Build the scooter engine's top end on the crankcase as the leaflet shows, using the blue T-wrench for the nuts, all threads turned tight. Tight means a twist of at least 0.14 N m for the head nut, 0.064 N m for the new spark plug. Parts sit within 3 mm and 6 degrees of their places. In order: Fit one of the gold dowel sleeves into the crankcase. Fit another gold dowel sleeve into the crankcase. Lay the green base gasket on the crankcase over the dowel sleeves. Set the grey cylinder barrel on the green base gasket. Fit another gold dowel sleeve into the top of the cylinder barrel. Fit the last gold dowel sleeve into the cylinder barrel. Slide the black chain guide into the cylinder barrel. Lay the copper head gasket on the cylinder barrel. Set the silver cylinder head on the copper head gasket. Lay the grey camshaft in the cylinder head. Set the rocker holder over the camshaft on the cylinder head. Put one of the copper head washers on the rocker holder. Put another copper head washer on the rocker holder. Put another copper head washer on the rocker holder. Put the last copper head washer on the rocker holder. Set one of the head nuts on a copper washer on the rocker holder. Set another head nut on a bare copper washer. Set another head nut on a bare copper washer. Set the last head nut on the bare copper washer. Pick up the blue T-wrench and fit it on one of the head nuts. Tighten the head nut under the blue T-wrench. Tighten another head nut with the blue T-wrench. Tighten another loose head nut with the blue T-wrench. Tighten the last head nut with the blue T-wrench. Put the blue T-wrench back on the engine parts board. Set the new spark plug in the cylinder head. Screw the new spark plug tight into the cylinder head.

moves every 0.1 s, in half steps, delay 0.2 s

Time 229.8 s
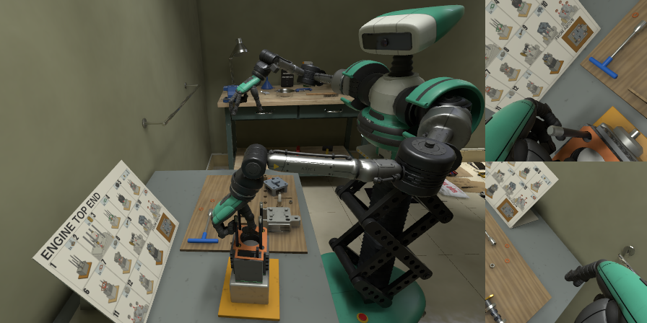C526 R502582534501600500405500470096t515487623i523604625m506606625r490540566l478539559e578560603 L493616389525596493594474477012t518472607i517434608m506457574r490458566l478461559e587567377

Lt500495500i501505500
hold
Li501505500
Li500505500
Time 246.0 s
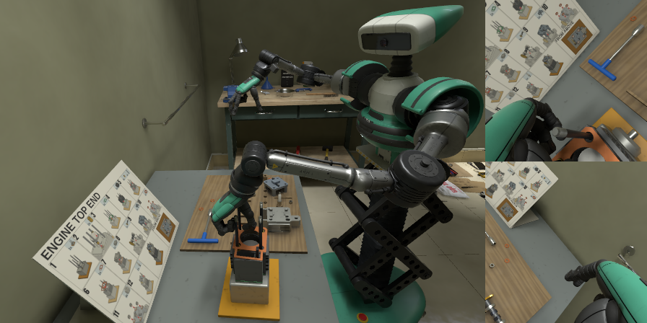C526 R502582534501600500405501470096t515487623i523604625m506606625r490540566l478539559e578560603 L493615389526596495593473476013t517473606i517433608m506456574r490459567l479461559e586576380

L511498496
hold
hold
L511478496
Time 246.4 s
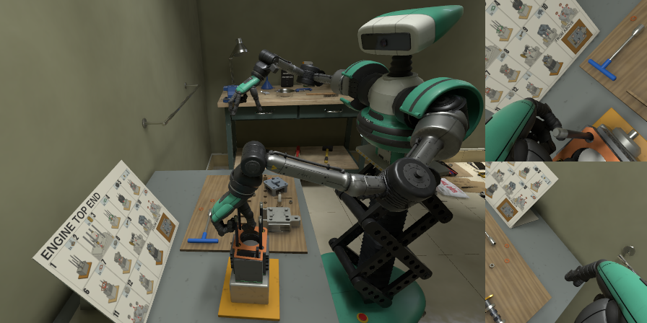C526 R501582534501600500405501470096t515487623i523604625m506606625r490540566l478539559e578560603 L493615389527596495593473476012t518472606i517433608m506456574r490460567l479461559e584581383

L511458496
L511440494
L511434496
L511430496r500503497
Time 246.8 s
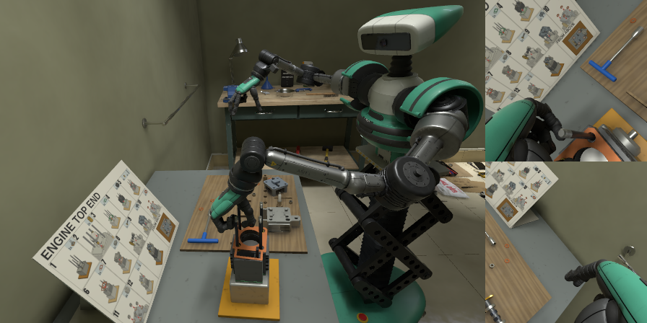C526 R501582534501600500405501470096t515487623i523604625m506606625r490540566l478539559e578560603 L493610389527596495593472476012t518472606i517433608m506456574r490460567l479461559e583578383

L511430494
L504434497501498504500r500499500
L502442500501498504500
L515462501503496514500r500498500
